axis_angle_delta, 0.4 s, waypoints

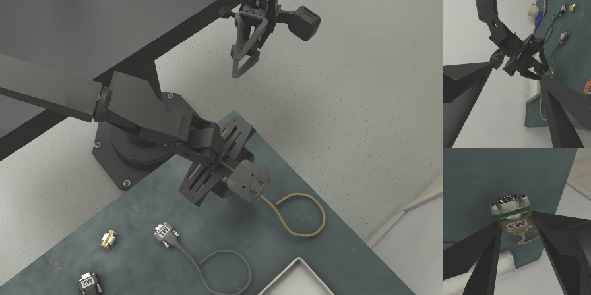R 537 -63 864, 38 32 -87, -19 95 27, 33. L 399 47 963, 54 -84 -1, -2 -1 -100, 52. Camera 654 -240 1501, -27 28 -92, 65 76 4

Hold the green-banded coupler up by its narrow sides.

right position: 0.7 -0.1 -4.0; rotation: -0.77 -0.64 0.05 14.4; gripper: 2.9
left rotation: -0.55 -0.45 0.71 0.1
